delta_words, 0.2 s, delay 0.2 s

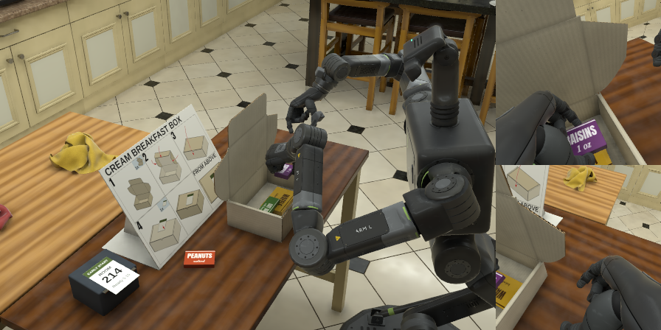R 166 816 1521, -2 87 -49, -90 19 38, 35, tips 15 12 124, 15 81 126, 7 43 74, -10 40 66, -22 39 59. L 102 854 1346, 17 92 34, 88 2 -47, 26, tips 15 -17 124, 15 -72 126, 6 -45 66, -10 -42 59, -22 -41 53. Base. Camera 969, 0 53 85, 100 1 0

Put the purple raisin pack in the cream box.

R right 0 close 1t500500500i500499500m500500500r500500500l500500500 L left 6 down 60 away 4 close 15t500494499i500506499m500500500r500500500l500500500 B500500500
